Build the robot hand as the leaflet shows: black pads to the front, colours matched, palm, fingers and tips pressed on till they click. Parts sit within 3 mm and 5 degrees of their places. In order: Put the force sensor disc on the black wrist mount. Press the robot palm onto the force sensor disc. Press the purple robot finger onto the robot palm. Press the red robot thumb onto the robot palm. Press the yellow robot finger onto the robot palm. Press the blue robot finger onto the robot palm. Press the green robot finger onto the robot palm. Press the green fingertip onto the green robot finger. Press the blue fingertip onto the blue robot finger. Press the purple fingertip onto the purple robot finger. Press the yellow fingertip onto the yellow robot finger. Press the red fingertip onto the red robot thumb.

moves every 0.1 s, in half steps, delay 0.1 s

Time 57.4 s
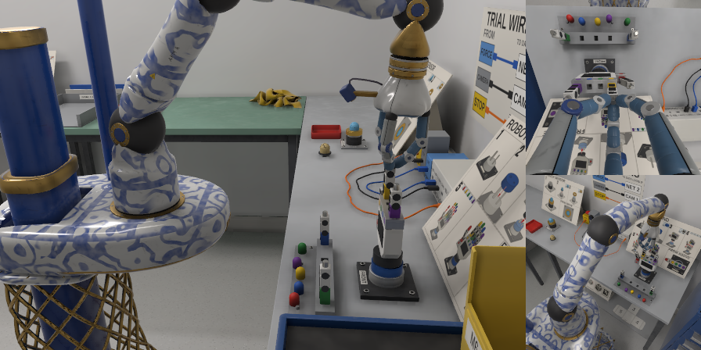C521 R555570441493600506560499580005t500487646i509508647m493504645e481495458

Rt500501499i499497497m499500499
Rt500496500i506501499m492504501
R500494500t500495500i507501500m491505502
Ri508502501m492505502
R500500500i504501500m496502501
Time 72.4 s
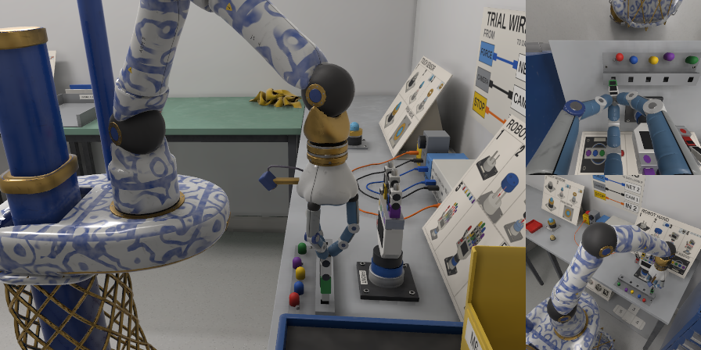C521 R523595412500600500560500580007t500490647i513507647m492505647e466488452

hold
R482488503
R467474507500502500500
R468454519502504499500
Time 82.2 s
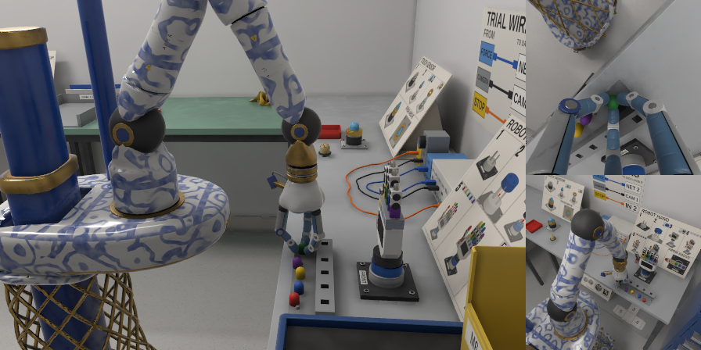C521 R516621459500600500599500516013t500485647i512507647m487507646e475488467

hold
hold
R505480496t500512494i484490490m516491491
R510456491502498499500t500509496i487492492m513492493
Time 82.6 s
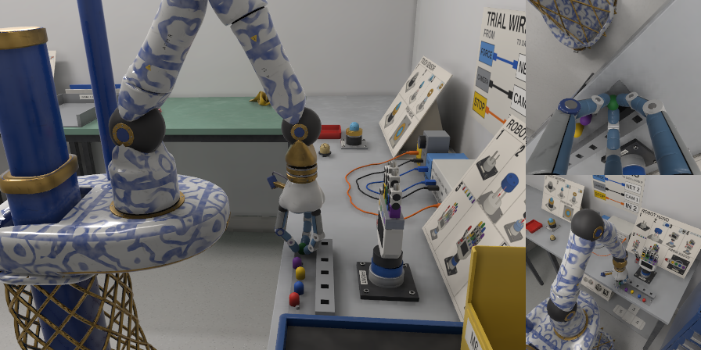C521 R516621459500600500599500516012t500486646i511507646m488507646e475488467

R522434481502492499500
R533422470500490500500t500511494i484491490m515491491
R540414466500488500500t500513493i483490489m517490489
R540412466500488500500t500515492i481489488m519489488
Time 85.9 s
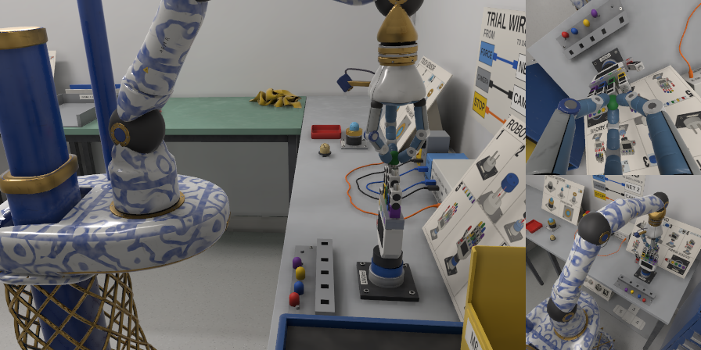C521 R553565435502600498591499542012t500485646i511507646m488507646e475490462

R499518502
R499516502
R500516500t500512494i485491491m514491492
R500512500t500513493i484490490m516489490
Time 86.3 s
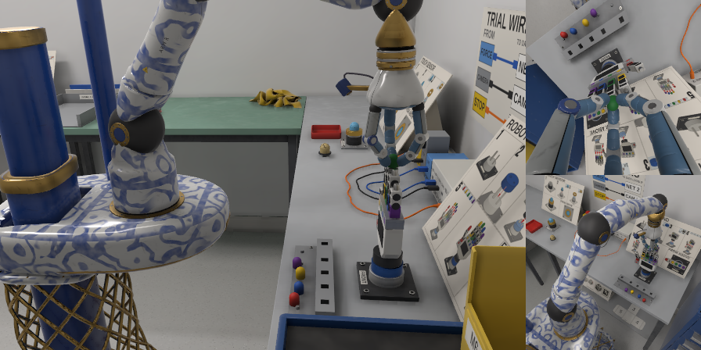C521 R553567435503600498591498542012t500486646i511507646m488507645e475490462

R500506500t500515492i482489488m518488489
R500500500
R500494500
R500490500
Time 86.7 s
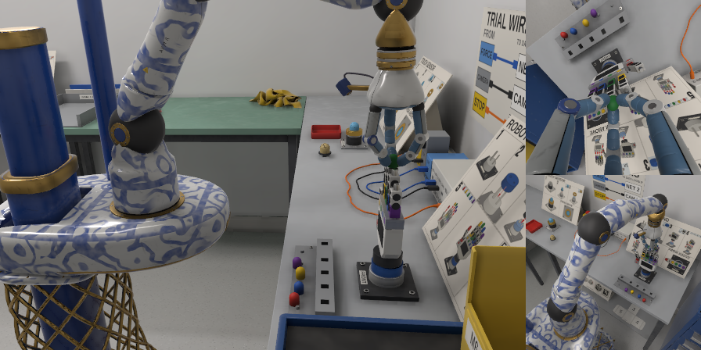C521 R553566435502600498591499543012t500486645i511507646m488507645e475490462

Rt500512494i485490491m515490491
R500492500t500514492i483489489m517489489
Rt500515492i482489488m518489488
hold
Rt500512494i486491491m514492492
R498492501t500504498i495497497m505497497
R498490501t500499500i501500500m499500500
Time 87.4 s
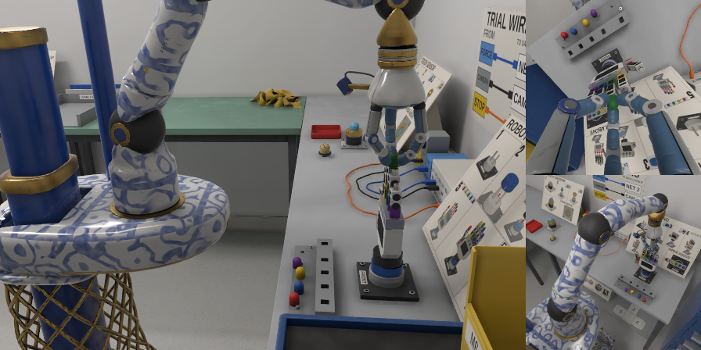C521 R553566435502600498591499542012t500485646i511506646m488507646e475490462

Rt500499500i501501500m499501500
Rt500498500i501501500m499501500
Rt500497500i502501500m498501500
Ri503502500m497502500
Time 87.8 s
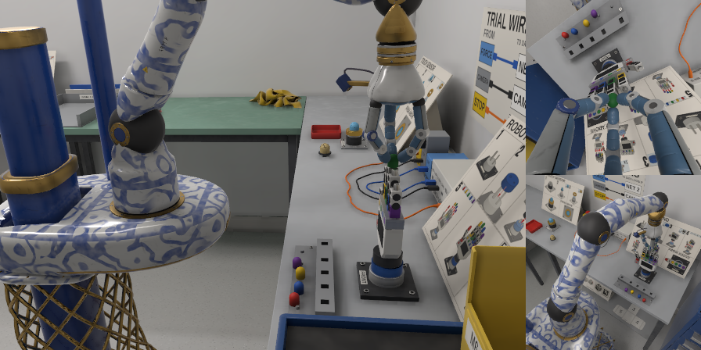C521 R553565435503600498591498542016t500483646i513507647m486508646e475489462

Rt500498500i505503500m497502500
Rt500498500m497502500
hold
hold
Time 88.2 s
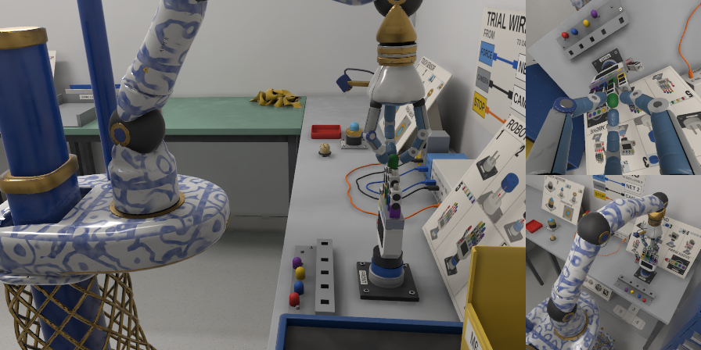C521 R553565435502600498591499542024t500480646i517510647m483510646e475490462

hold
hold
R498482501500498500500
R492466500500494500500
R476464503500486500500
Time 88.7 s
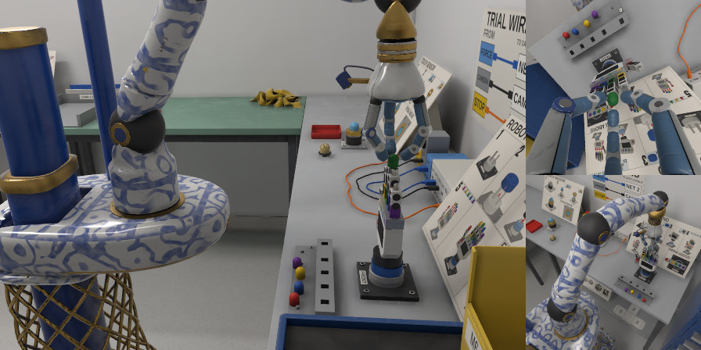C521 R553563435502600498590499543025t500480646i518510647m482510646e475489462

R462474504501476502500
R453486503499468502500
R452500501499466502500
R455516496501464502500
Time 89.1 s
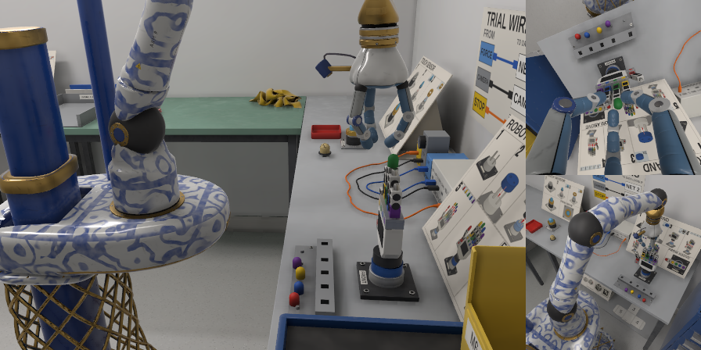C521 R545558436502600498580499560025t500480646i518510647m482510646e468486464

R459530493501464502500
R462544490501464502500
R466552491501464502500
R468556488499464502500
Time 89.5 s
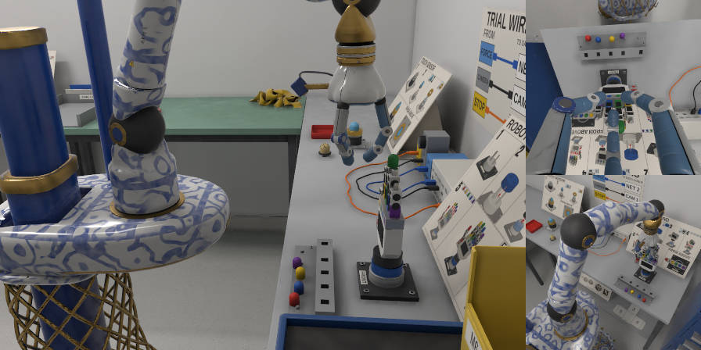C521 R537564435502600499564500577025t500480646i518510647m482510646e462483464

R467558486499464502500
R468558488500464500500
R470560488500464500500
R468558488501466502500
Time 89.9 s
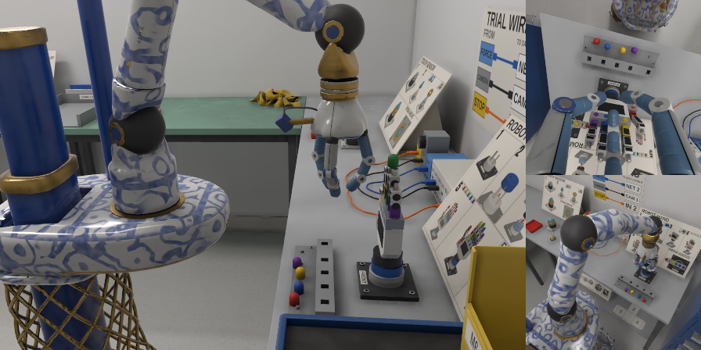C521 R529578432501600500538500592025t500480646i518511647m482510646e460483463

R468558488499464502500
R468558488498464501500
R468558488500464500500
R467560486500464500500
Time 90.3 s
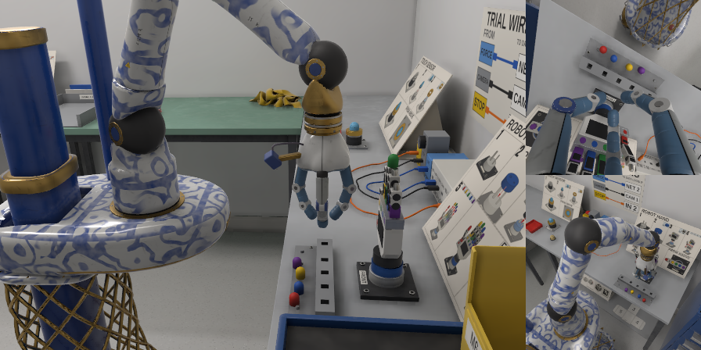C521 R522591429501600500512500599025t500480646i518511647m482510646e460483460

R469560486500464500500
R470560488500466500500
R470564490500466500500
R475562490498472501500
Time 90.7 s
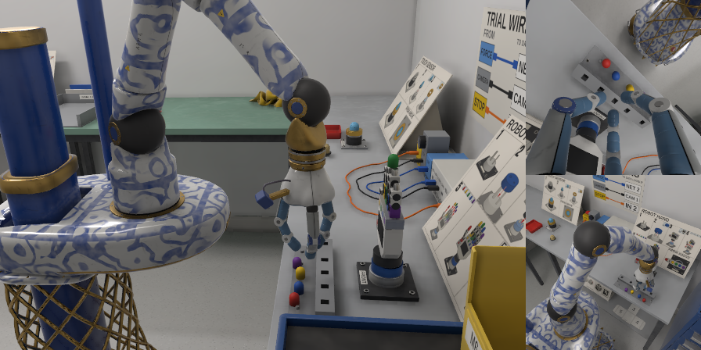C521 R516604426500600501486499599025t500480646i518511647m482510646e462486455

R481554493498482501500
R491536496500490500500
R498520499
R500508500
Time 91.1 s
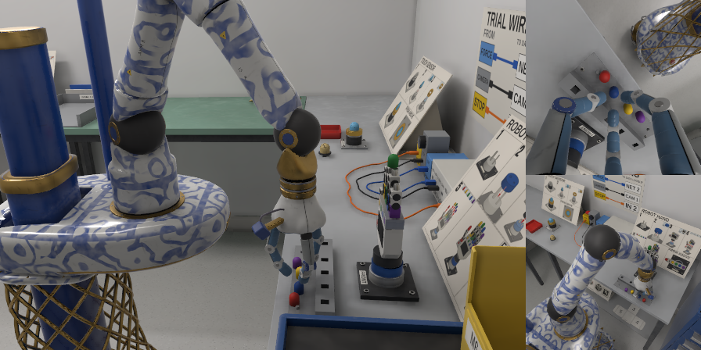C521 R512614425500600501474499597025t500480646i518511647m482510646e465489449

hold
hold
hold
R499518502
R499534504498500501500
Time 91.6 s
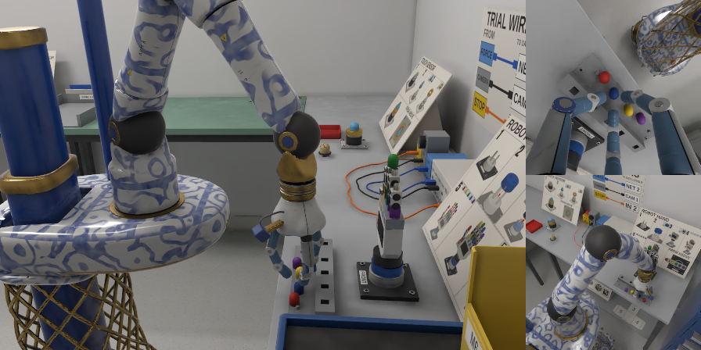C521 R512615425500600501474499596025t500480646i518511647m482510646e466489449

R501532502
R501520502
R498510501
hold
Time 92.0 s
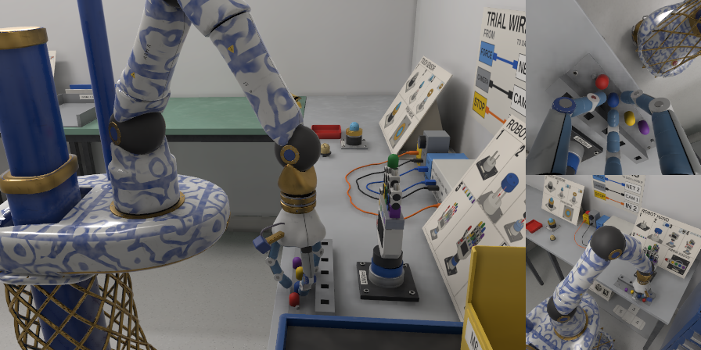C521 R512621426500600500474500596025t500480646i518511647m482510646e469492447

hold
Rt500502501i498499500m501499501
Rt500504501i496497500m503498501
Rm504498500
Rt500506500i496497500m505497500
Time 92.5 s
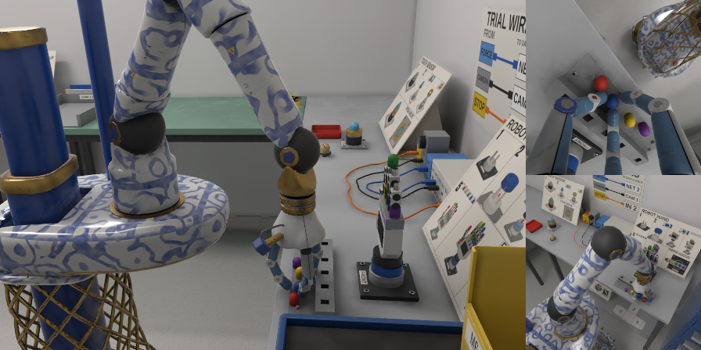C521 R512621426500600500474500596024t500480647i517510647m482510647e470492447

Rt500506500i495498500m505497500
Rt500506500i495498500m505498500
Rt500504498i496498498m504498498
Rt500510494i488493492m512493492
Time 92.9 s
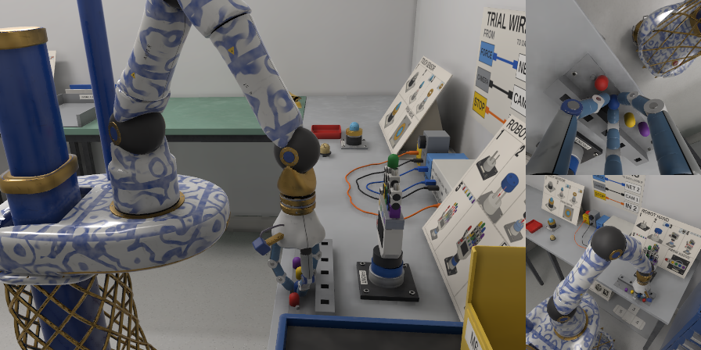C521 R512621426500600500474500596014t500486648i514508648m487508648e470492447

Rt500515491i481489487m519489487
Rt500517490i480488486m520488486
Rt500516491
Ri481489487m519489487
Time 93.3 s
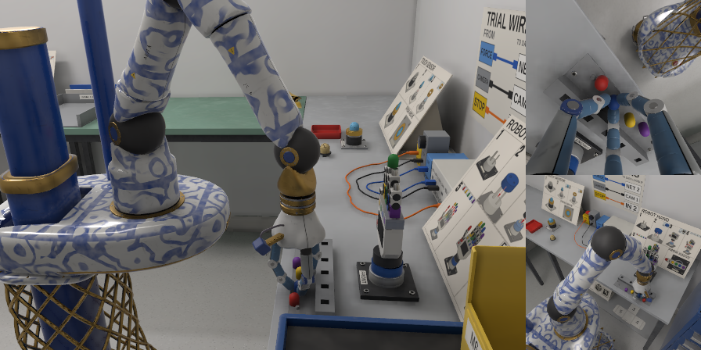C521 R512621426500600500474500596012t500487646i512507646m488507646e470492447

hold
hold
R500476500500502500500
R500448500500504500500
R498420501500508500500
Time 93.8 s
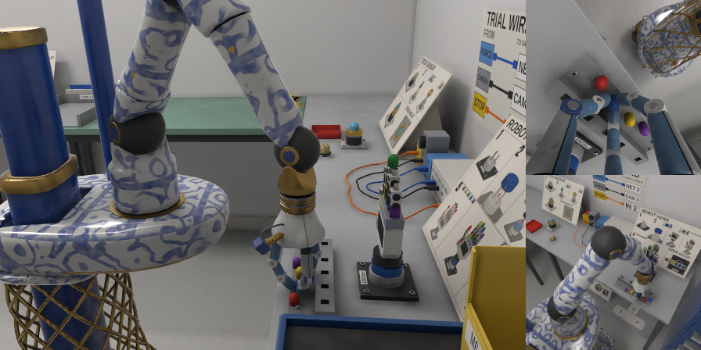C521 R512621426500600500474500597011t500487646i512507646m488507646e469491447

R500404500500512500500
R502394499501514502500
R506392500502516501500
R525396501502516501500
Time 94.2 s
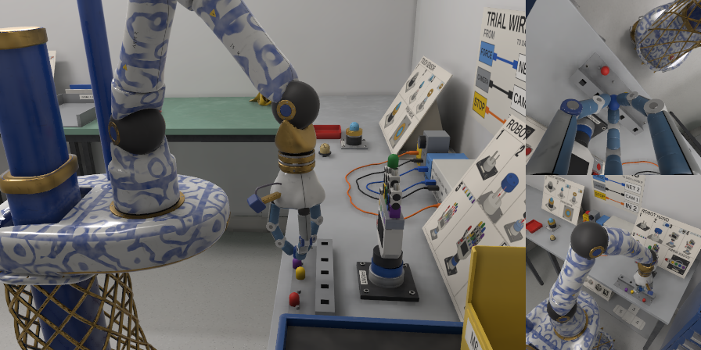C521 R512603426500600499480501598011t500487646i512507646m488507646e459484456

R547404504500516500500
R568416506500516500500
R581428507502516501500
R588436504502514501500
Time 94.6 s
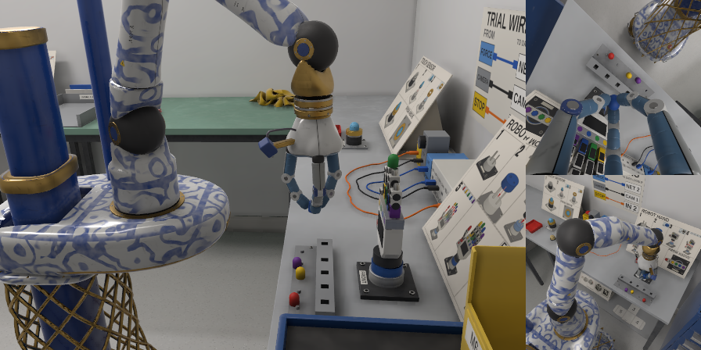C521 R521580427500600499494501600011t500487646i512507646m488507646e456482461

R591436506500514500500
R591436508500516500500
R589442506502516499500
R578464503501512498500
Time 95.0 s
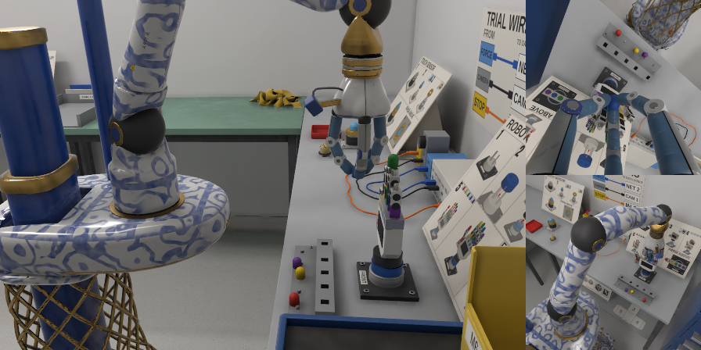C521 R539566428499600500504500600011t500487646i512507646m488507646e466486458

R559486502499510498500
R536500502
R517508501
R504508499
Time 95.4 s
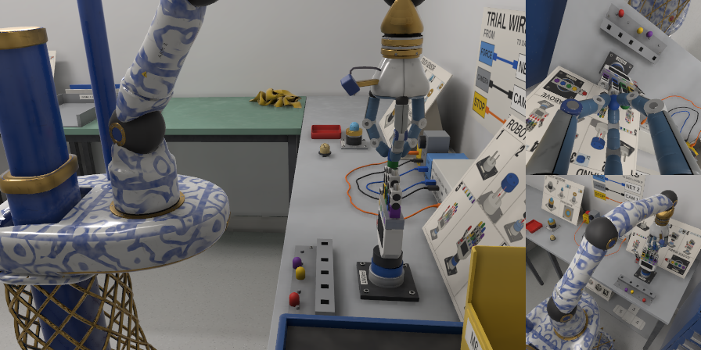C521 R552561429499600500511500599011t500487646i512507646m488507646e476492455

hold
hold
hold
R498502501501500498500
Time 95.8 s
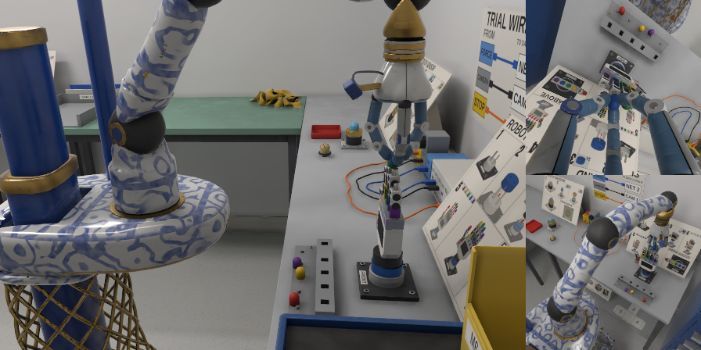C521 R553562429500600500512500599011t500487646i512507646m488507646e476492455

R498506501501500496500
R498508501500500494500
R498508501500500494500
R498510501
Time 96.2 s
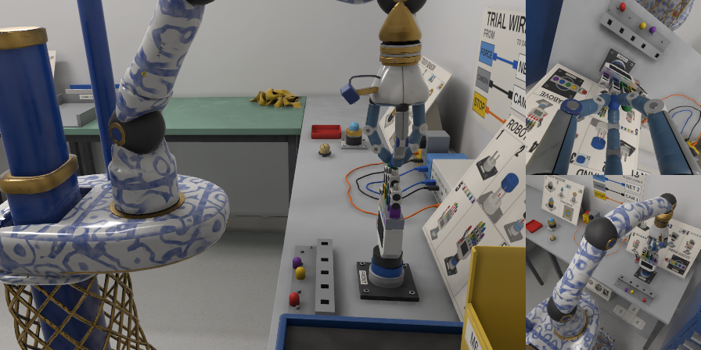C521 R553564429503600501512499599011t500487646i512507646m488507646e474491455

R500510500
R500510500i481488488m518488488
R500508500
hold
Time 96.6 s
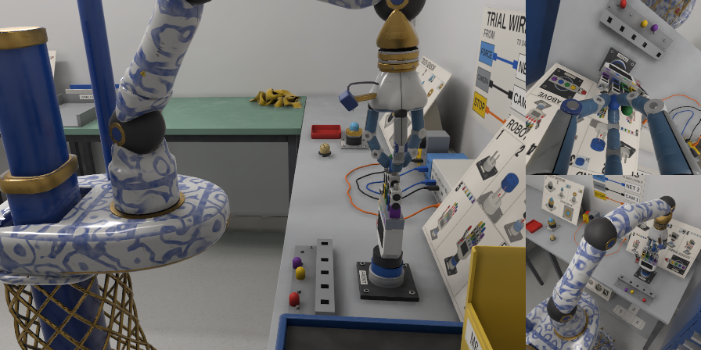C521 R553566429504600501512499599011t500487646i512507646m488507646e474491455

hold
hold
R500506500
R500514500
R499516498
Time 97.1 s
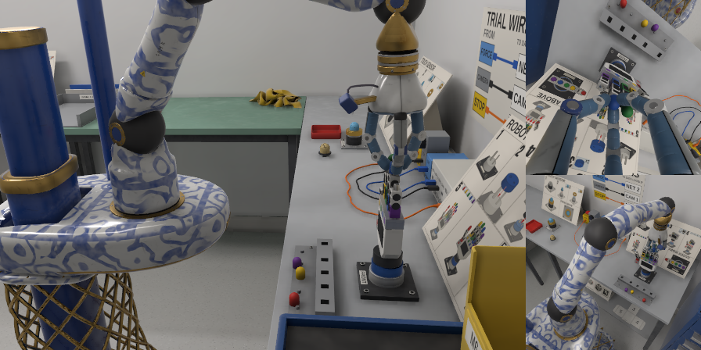C521 R553567429504600501512499599011t500487646i512507646m488507646e474491455

R498516499
R500516500
hold
R500506500
R500500500
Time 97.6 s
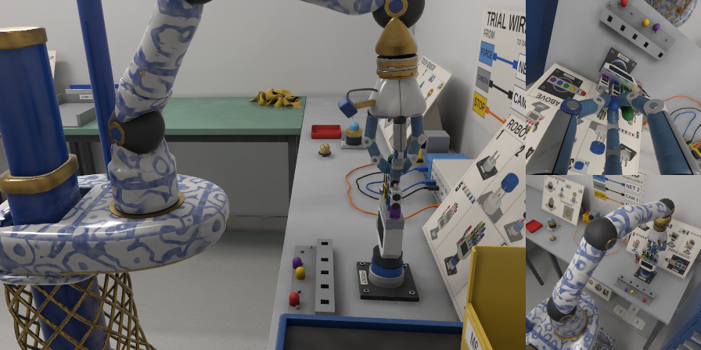C521 R553568429505600501512499599011t500487646i512507646m488506646e474491455

R500496500
R500492500
R500490500
hold
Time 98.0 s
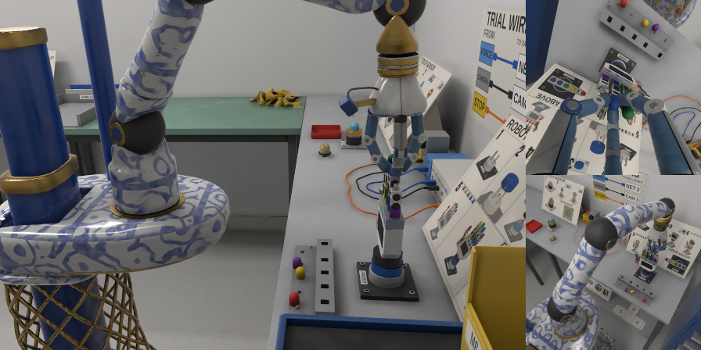C521 R553568429504600501512499599012t500487646i513507646m488506646e474491455

hold
Rt500508496i490494494m510494494
Rt500500499i499500500m501500500
R498490501t500499500i501500500m499500500
Rt500499500i501501500m499501500
Rt500498500i502501499m498501499
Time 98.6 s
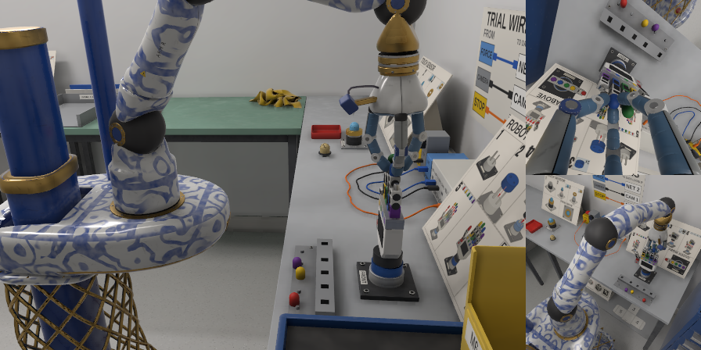C521 R553567429504600501512499599015t500485646i514508647m486507647e474491455

Rt500497500
Rt500495500i504502500m496502500
Rm497502500
Rt500497500
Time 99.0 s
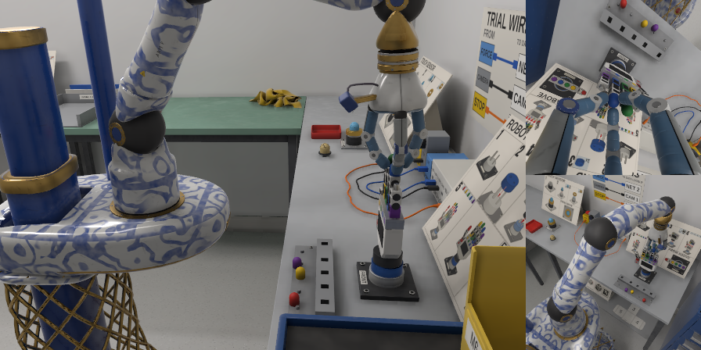C521 R553566429504600501512499599020t500482646i516509646m485508646e474491455

Ri501501500m499501500
hold
hold
R496482499
R486464502500502500500
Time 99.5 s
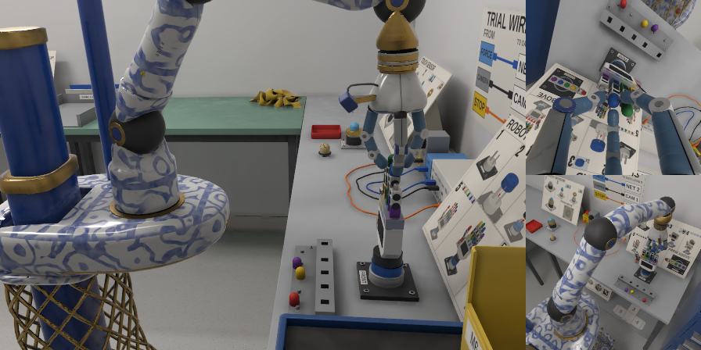C521 R552566429504600501512499599025t500479646i518510646m482510646e474491455

R458464507501508502500
R431482515501512502500
R423518521501516502500
R428554526501516504500
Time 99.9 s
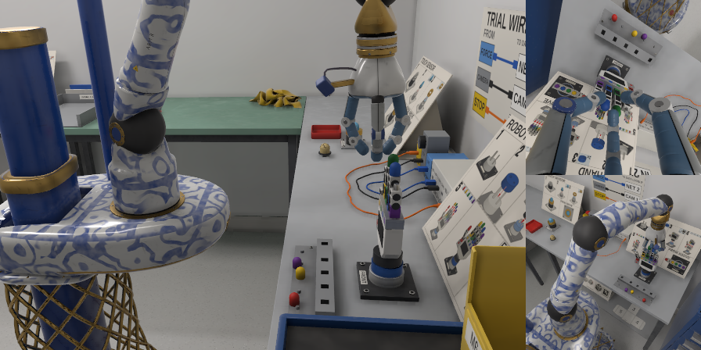C521 R545560430504600500516499599025t500479646i518510646m482510646e466486459

R441580527501516504500
R449588527501514504500
R452588528501514502500
R452590528501514502500
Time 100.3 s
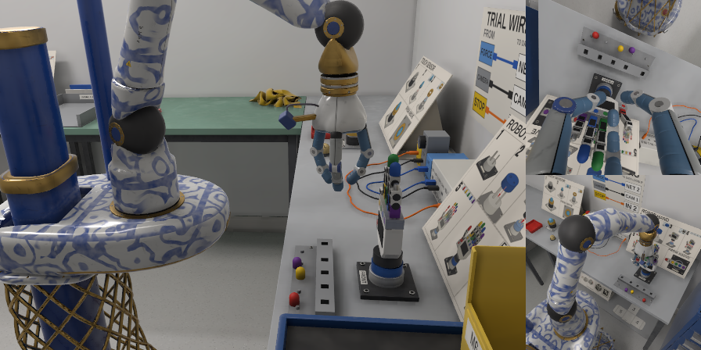C521 R531575436502600500528499596025t500479646i518510646m482510646e459482464

R452590528501514502500
R452592528501514502500
R454590527499514502500
R457588524499512502500
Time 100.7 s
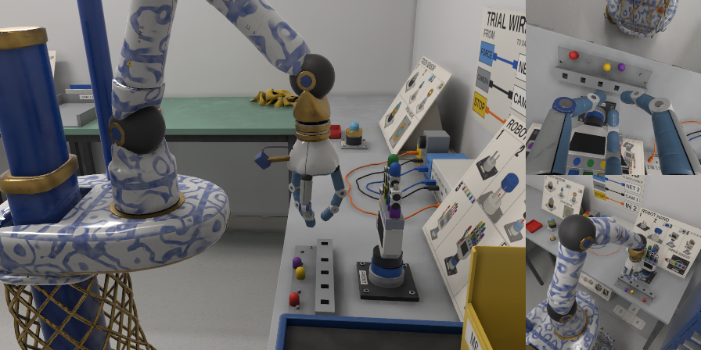C521 R519598442501600500539499592025t500479646i518510646m482510646e460482464

R467578517501510502500
R480562512
R490540507500502500500
R496522501e509508487
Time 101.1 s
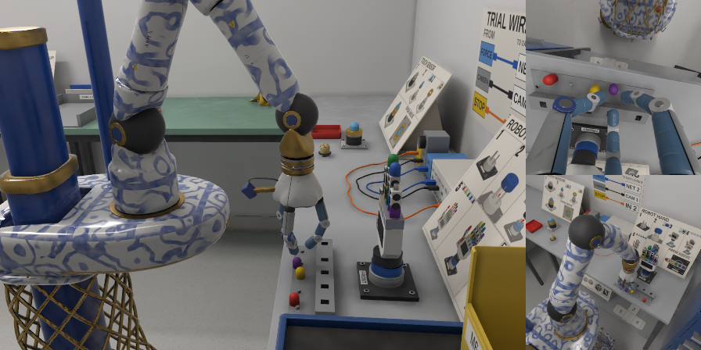C521 R513613446500600500544500590025t500479646i518510646m482510646e465485461

R498508501e502504491
hold
hold
hold
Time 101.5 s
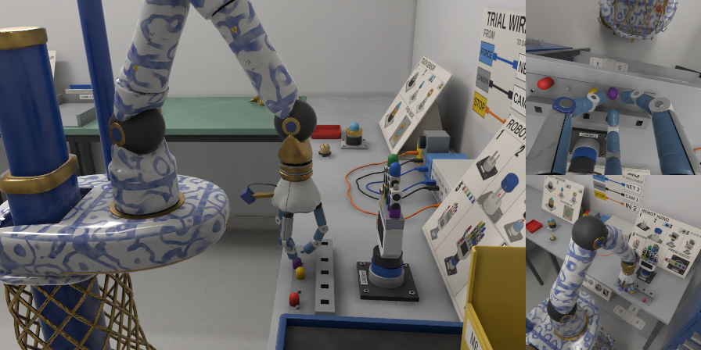C521 R513615446500600500545500589025t500479646i518510646m482510646e467486460

R501518498
R502534499
R502532499
R500520500
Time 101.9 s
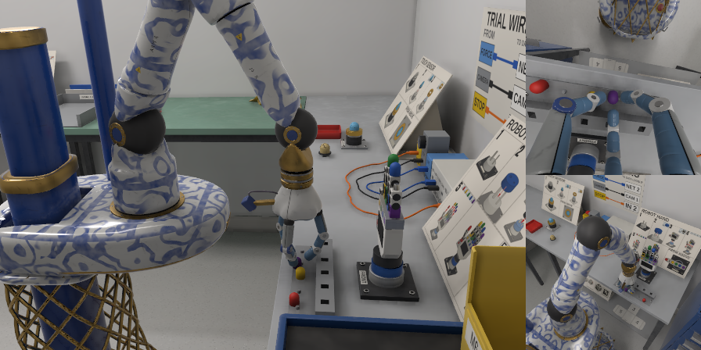C521 R513618446500600500545500589025t500479646i518510646m482510646e470488458

R498508501
hold
R500500500m499501501
Rt500502500i498499500m501500500
Rt500505500i496498500m503498500
Rm504498500
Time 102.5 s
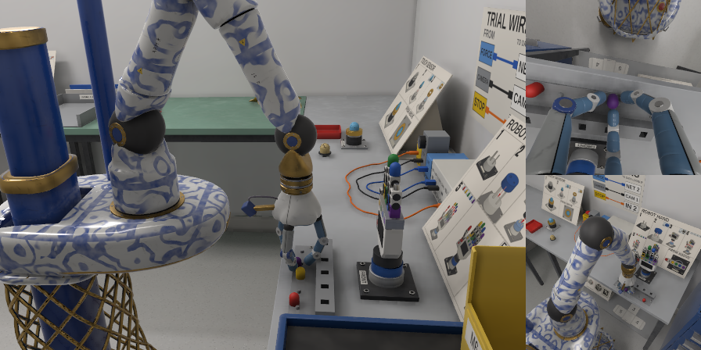C521 R513621446500600500545500589025t500480646i518510646m483510646e472489457

Rt500505500i496498500
Rt500501500i496498500m504498500
Rt500499500i496498500m504498500
Ri501500500m504498500
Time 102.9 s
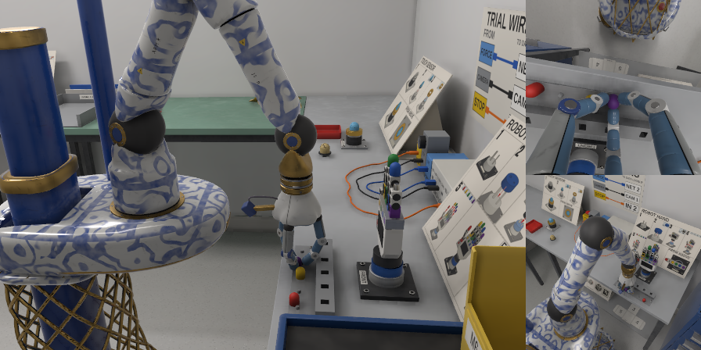C521 R513621446500600500545500589016t500484647i514508647m486508646e472489457

Rt500504498i496498498m503498498
Rt500511496i488493494m510494494
Rt500513494i484491491m513492491
hold
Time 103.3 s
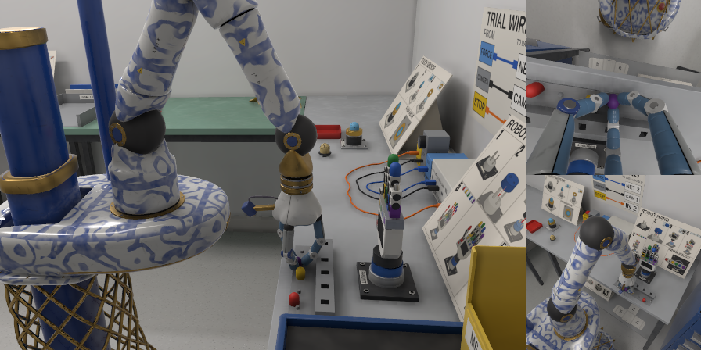C521 R513621446500600500545500589013t500484646i513507647m488507646e472489457

hold
R500476500t500511495m513493493
R500450500500498500500
R498422501500494500500
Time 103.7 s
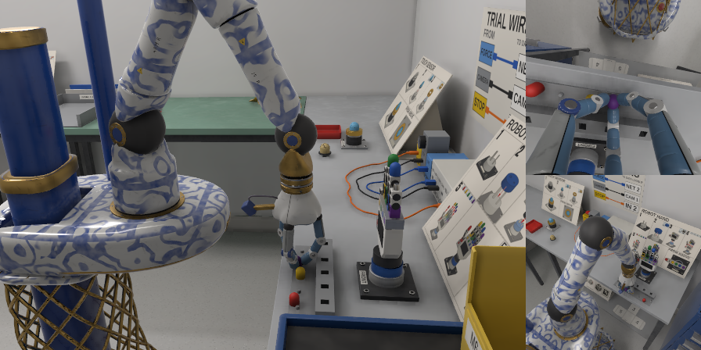C521 R513620446500600500545500589012t500485646i512507646m489506646e470488458

R500404500500490500500t500512494i484490490m515492491
R502394499500488500500t500514493i482489489m517491490
R505394496500486500500t500516492i480488487m518490488
R520400488501486502500
